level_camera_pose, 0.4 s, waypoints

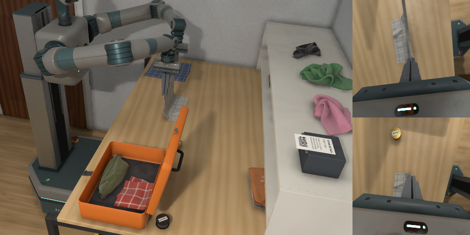R -1 903 1507, -3 99 -17, -98 0 18, 2. L 41 903 1740, -4 97 -24, -98 0 18, 2. Base. Camera 1068, 4 57 82, 100 -6 0
R500726627497599483402500518002 L510726685496597476402500518002 B500500500

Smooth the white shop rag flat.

R490735629489598485402492518000 L501735687488597478402492518000
